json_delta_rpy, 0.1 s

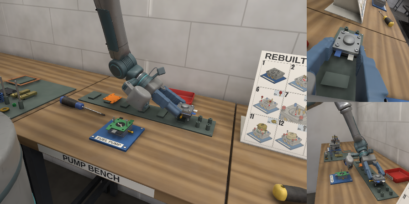R 554 -293 50, -4 -87 -50, -100 3 3, 55. Base. Camera -52 -417 372, 85 30 -43, 36 -93 7

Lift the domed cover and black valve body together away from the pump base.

{"arm": {"position": {"x": 0.7, "y": 0.9, "z": -4.8}, "grip": 0.51}}
